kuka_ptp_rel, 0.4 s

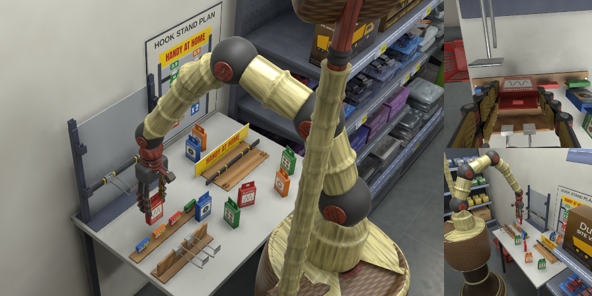R joints -27 27 36 87 -1 32 10, 537 257 149, -1 -1 -100, 29 -96 1, 57. Torso joints 304. Camera -554 788 1447, 61 -44 -66, -54 -84 6

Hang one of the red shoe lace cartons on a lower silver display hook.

PTP_REL {A1 -1.53, A2 5.99, A3 -2.22, A4 -6.76, A5 -0.03, A6 2.95, A7 0.54}
GRIP(55.1)
